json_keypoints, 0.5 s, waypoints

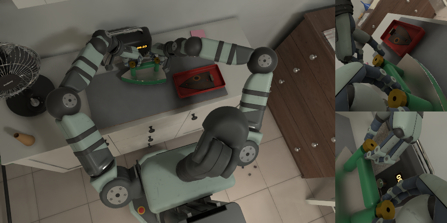R 542 -63 145, 0 -1 -100, 83 55 -1, 25, tips 13 20 105, 20 58 105, 6 57 105, -8 37 47. L 548 46 146, -1 -1 -100, 5 100 -1, 25, tips 12 -20 105, 21 -57 106, 5 -58 105, -8 -36 47. Base. Camera 41 135 1016, 28 -18 -94, -30 -95 10
{"right": {"points": [542.7, -61.6, 265.2, 523.2, -75.6, 145.5, 560.9, -50.7, 145.0], "thumb": [13.2, 19.9, 104.6], "index": [19.6, 58.4, 105.3], "middle": [5.5, 57.0, 104.8], "ring": [-8.4, 36.6, 46.9]}, "left": {"points": [549.1, 46.7, 266.2, 549.1, 68.2, 146.0, 547.0, 23.5, 146.3], "thumb": [12.0, -20.3, 104.6], "index": [20.7, -57.1, 106.0], "middle": [5.3, -58.0, 105.1], "ring": [-8.1, -35.8, 47.0]}, "base": [0.0, 0.0, 0.000]}

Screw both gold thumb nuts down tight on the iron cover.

{"right": {"points": [542.7, -61.9, 265.7, 545.4, -87.9, 145.9, 540.3, -37.7, 145.5], "thumb": [13.4, 17.3, 104.5], "index": [19.9, 60.7, 105.2], "middle": [5.4, 60.2, 104.7], "ring": [-8.4, 34.6, 51.9]}, "left": {"points": [548.9, 47.4, 266.9, 525.7, 60.2, 147.1, 570.4, 34.0, 146.8], "thumb": [12.8, -16.9, 104.5], "index": [19.7, -61.4, 105.0], "middle": [5.3, -61.6, 105.1], "ring": [-8.1, -33.6, 55.1]}, "base": [0.0, -0.1, 0.000]}
